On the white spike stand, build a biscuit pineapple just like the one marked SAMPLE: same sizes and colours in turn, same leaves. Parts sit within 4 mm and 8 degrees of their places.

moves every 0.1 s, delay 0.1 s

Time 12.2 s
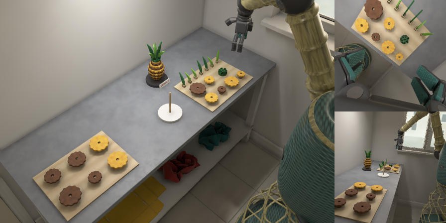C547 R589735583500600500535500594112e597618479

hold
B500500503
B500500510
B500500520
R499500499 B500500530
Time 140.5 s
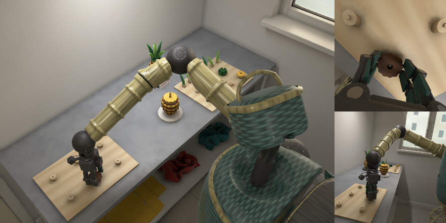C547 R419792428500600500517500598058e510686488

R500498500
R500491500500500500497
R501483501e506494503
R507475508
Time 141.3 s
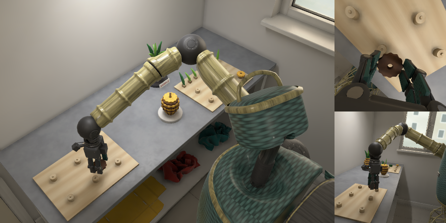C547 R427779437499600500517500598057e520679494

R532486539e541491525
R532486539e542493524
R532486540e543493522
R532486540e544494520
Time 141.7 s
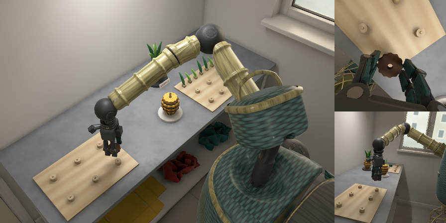C547 R441773454499600500517500598057e539675506

R533486539e545495519
R533486539e545496517
R531486539e544497515
R532486540e545499514
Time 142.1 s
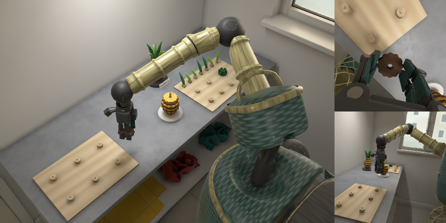C547 R456767471499600500517501598057e559673514

R532486539e545499512
R532485539e545500510
R531486539e543502508
R531486539e543503507
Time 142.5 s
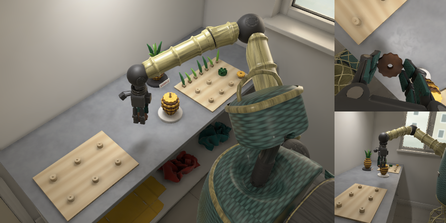C547 R470761488499600499517501598057e579673520

R532487539e543504506
R531489539e541505505
R530491538e538506503
R530494537501499500500e536507502
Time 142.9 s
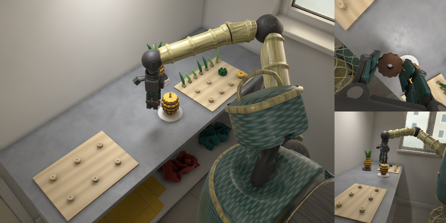C547 R484755505500600499517501598057e598675523

R529497535e534509502
R528499534e530510502
R525500530e526509501
R519501523e519507500
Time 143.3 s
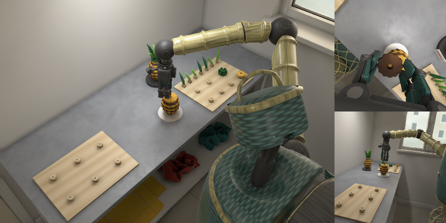C547 R497754521499600499517501599057e614679524

R512501515e512505500
R505500507
hold
hold
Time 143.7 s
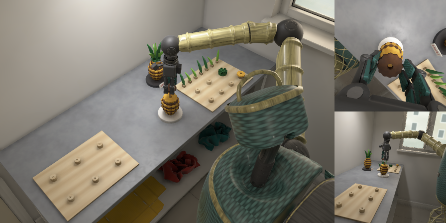C547 R501755526499600499516501599057e620682524

hold
hold
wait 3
R500506500499501500500
R500512500
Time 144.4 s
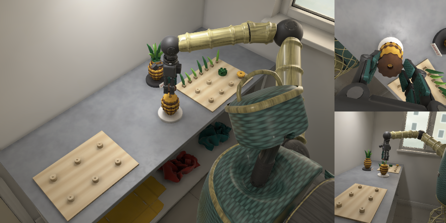C547 R501755526500600500517500599057e620682524

R500514501
R500512500
R500511499
R500511499
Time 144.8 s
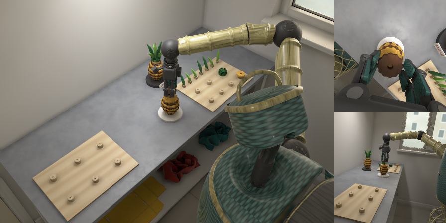C547 R501760527500600499517501598057e620683524

R500511500
R500511500e499508503
R500510499
R500509500
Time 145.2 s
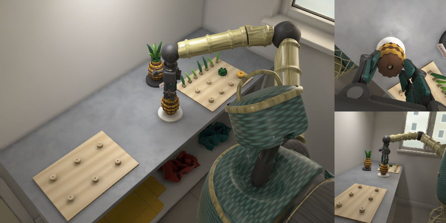C547 R501765527500600499517501598057e619685525

R500505500
R500502499
hold
hold
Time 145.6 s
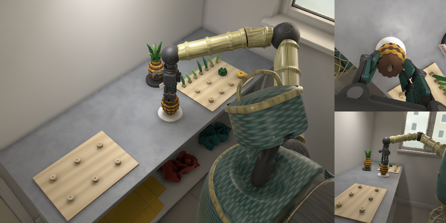C547 R501768527500600499517501598057e619686526

R500499500500500500515
hold
hold
R499500499
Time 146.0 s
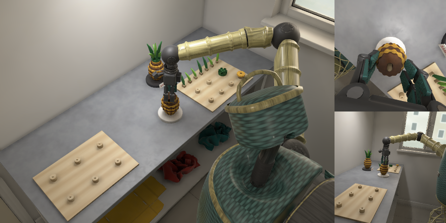C547 R501768527499600499517501598071e619686526

R499499499
R500492499
R501483500
R507476505500501500500
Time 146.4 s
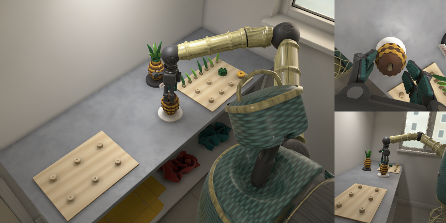C547 R501766527500600499517501598072e619686525

R516474511e518497495
R529484519500501500500e529506496
R538497527e537513496
R542503530500501500500e538515495
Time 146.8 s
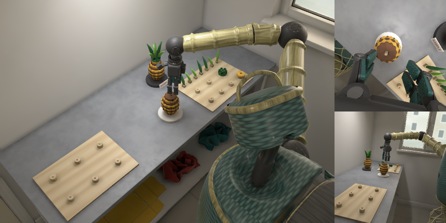C547 R508757531499600499519501598072e628685523

R542504529500502499500e538516494
R542503528e536516493
R543503529501501499500e536517492
R544504529501501500500e535518491
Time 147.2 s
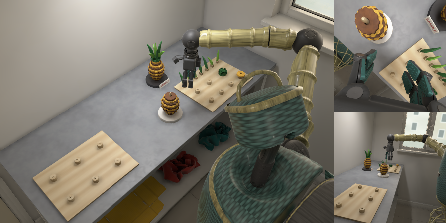C547 R527759544499600498520502598072e644692521

R542504528500502500500e531518491
R542504529e530518490
R542503529501501499500e527517490
R542503528501501499500e525516490
